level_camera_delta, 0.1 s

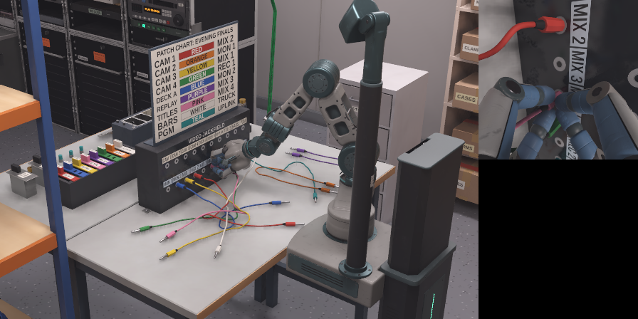R -72 1076 2231, -65 56 51, 13 -59 80, 8, tips 0 -18 156, 8 0 152, 0 9 152, -18 0 156. Base. Camera 2016, 0 43 90, 100 0 0

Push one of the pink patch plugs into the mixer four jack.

R488499510501500502492t500521488i477500484m500477484r532500479 B500500500
